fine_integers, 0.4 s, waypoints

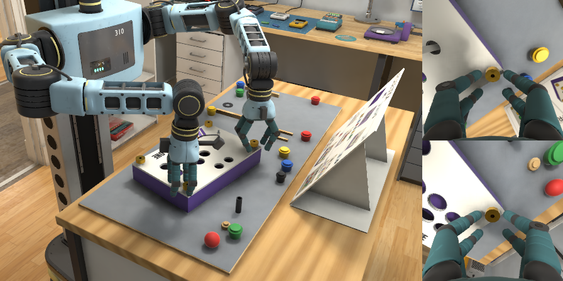R 549 -165 84, -5 -6 -100, 77 -64 0, 34, tips 19 -25 131, 19 25 131, -19 25 131, -19 -25 131. L 583 106 85, 6 -5 -100, 64 77 0, 35, tips 19 25 131, 19 -26 131, -19 -25 131, -19 26 131. Base. Camera 1082 -743 679, -52 68 -52, 78 63 3
54909,-16501,8412,28126,13151,-1153,3447,1885,-2540,13062,1857,2528,13126,-1857,2549,13104,-1857,-2533,13087,58342,10566,8540,10417,28809,-391,3461,1872,2522,13134,1857,-2559,13109,-1857,-2513,13108,-1857,2558,13126,0,0,0

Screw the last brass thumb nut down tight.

56644,-16820,8434,17781,25045,-745,3291,1887,-2287,13064,1857,2222,13129,-1857,2252,13101,-1857,-2284,13084,58631,12280,8590,-5008,30223,202,3278,1871,2169,13136,1857,-2253,13112,-1857,-2225,13111,-1857,2261,13124,2,10,1
